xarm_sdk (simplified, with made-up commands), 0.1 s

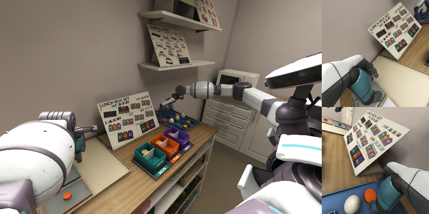R 869 -310 60, -5 6 -100, 73 69 0, 39, tips 21 17 154, 21 99 155, 9 54 93. L 754 410 156, 0 0 -100, -92 39 0, 43, tips 22 -26 153, 34 -90 155, 9 -90 154. Base. Camera 178 552 628, 60 -69 -41, -73 -68 7
right.set_servo_cartesian([868.6, -310.0, 59.6, 179.8, -4.7, 133.4])
right.set_gripper_position(280)
right.move_thumb(21.2, 17.1, 153.5)
right.move_index(21.3, 99.3, 155.0)
right.move_middle(8.9, 54.1, 92.9)
left.set_servo_cartesian([754.5, 409.5, 155.6, 180.0, 0.2, -113.2])
left.set_gripper_position(311)
left.move_thumb(21.5, -26.2, 152.9)
left.move_index(33.5, -90.0, 154.5)
left.move_middle(8.9, -90.3, 154.1)
base.move(0.0, 0.0, 0.0)

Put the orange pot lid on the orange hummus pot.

right.set_servo_cartesian([868.3, -309.1, 54.7, 179.8, -4.6, 133.1])
right.move_thumb(21.3, 16.9, 153.5)
right.move_index(21.3, 99.5, 155.0)
right.move_middle(8.8, 54.3, 93.0)
left.set_servo_cartesian([754.4, 409.7, 155.4, 180.0, 0.2, -113.2])
left.set_gripper_position(315)
left.move_thumb(21.7, -26.1, 152.9)
left.move_index(33.5, -90.3, 153.8)
base.move(0.0, 0.1, 0.0)
